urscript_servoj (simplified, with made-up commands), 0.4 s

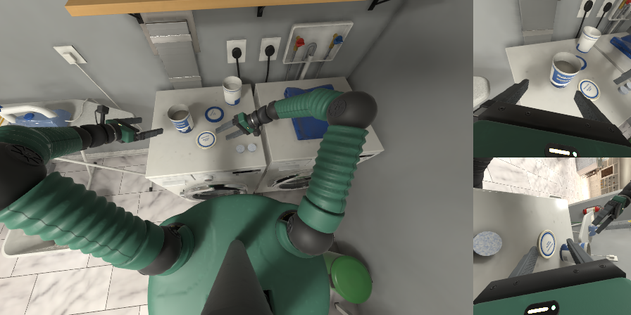R joints 25 49 31 101 49 50 -41, 506 15 92, -1 85 -53, -1 53 85, 70. L joints 44 26 7 112 66 47 59, 541 335 157, 61 -42 -67, -57 -82 0, 110. Torso joints 623. Base. Camera 93 -5 736, 40 -4 -91, -10 -99 0
right: servoj([0.4287, 0.8639, 0.5349, 1.7672, 0.8550, 0.8709, -0.7234])
right: rq_move(93)
left: servoj([0.7616, 0.4497, 0.1207, 1.9509, 1.1462, 0.8279, 1.0216])
left: rq_move(0)
set_torso([0.623])
set_base([0.000, 0.000, 0.0000])

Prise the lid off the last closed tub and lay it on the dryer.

right: servoj([0.4213, 0.6008, 0.5202, 1.8795, 0.8007, 0.9091, -0.5695])
right: rq_move(0)
left: servoj([0.7595, 0.4508, 0.1208, 1.9491, 1.1457, 0.8256, 1.0240])
set_base([0.000, 0.000, -0.0001])
